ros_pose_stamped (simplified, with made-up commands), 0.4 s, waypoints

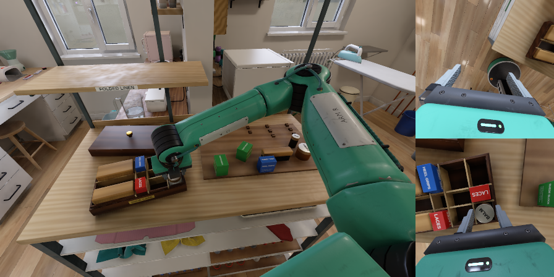R 533 -74 69, 33 -4 -94, -8 -100 1, 50. L 513 439 267, 0 0 -100, 0 -100 0, 110. Base. Head -23 39. Camera 134 -31 540, 71 -30 -63, -38 -92 0
right_pose: {position: {x: 0.5330, y: -0.0736, z: 0.0692}, orientation: {x: 0.985, y: -0.037, z: 0.170, w: 0.013}}
right_gripper: {position: 0.0504}
left_pose: {position: {x: 0.5131, y: 0.4391, z: 0.2672}, orientation: {x: 1.000, y: 0.000, z: -0.001, w: 0.001}}
left_gripper: {position: 0.1100}
base: {forward: 0.0000, left: 0.0000, turn_left: 0.000}
head: {pan: -0.395, tilt: 0.682}

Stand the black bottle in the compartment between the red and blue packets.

right_pose: {position: {x: 0.5317, y: -0.1188, z: 0.1064}, orientation: {x: 0.987, y: -0.034, z: 0.159, w: 0.008}}
left_pose: {position: {x: 0.5127, y: 0.4394, z: 0.2672}, orientation: {x: 1.000, y: 0.000, z: -0.001, w: 0.001}}
